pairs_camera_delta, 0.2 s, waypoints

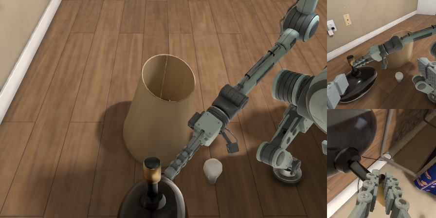R 21 148 977, -64 72 -26, -1 -36 -93, 10. L 331 35 765, -66 -16 73, 69 -51 51, 116. Camera 976, 1 -80 -60

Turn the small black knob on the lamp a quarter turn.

R: position x=+0 y=+1 z=-1 rotation rx=+8.5 ry=-0.1 rz=+0.2 grip=-10 | L: position x=+0 y=+0 z=+0
